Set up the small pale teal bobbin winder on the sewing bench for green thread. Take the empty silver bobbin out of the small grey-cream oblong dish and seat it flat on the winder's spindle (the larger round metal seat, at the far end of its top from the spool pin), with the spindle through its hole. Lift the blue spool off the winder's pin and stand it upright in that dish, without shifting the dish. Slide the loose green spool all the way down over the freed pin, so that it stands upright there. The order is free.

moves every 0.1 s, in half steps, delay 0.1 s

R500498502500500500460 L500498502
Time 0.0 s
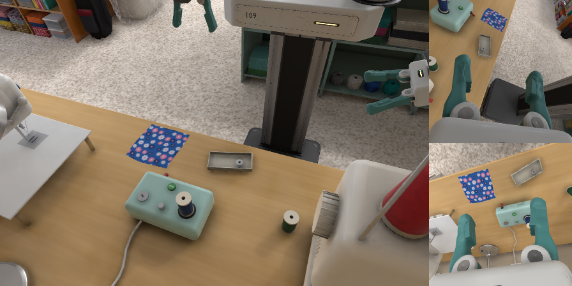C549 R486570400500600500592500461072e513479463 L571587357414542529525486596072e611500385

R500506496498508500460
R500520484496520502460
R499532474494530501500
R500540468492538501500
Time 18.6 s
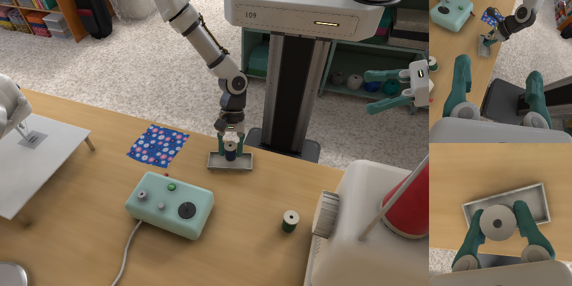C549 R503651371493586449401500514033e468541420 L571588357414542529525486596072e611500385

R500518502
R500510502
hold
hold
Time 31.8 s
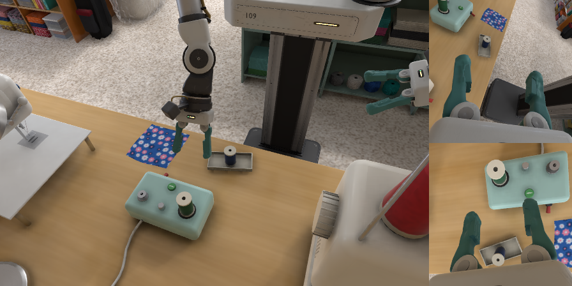C549 R481615345484583447404500528056e484510421 L571588357414542529525486596072e611500386

hold
hold
hold
hold
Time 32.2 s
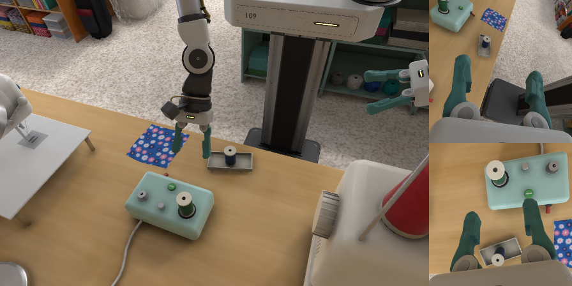C549 R481615345484583447404500528056e484510421 L571588357414542529525486596072e611500386

hold
hold
hold
hold
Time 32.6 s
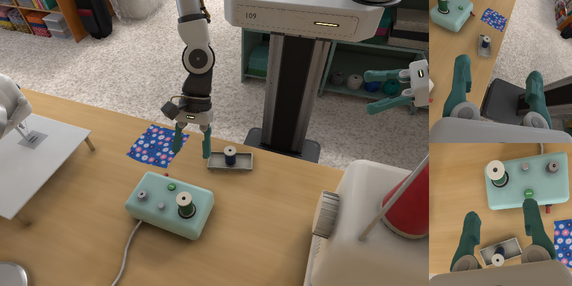C549 R481615345484583447404500528056e484510421 L571588357414542529525486596072e611500386

done
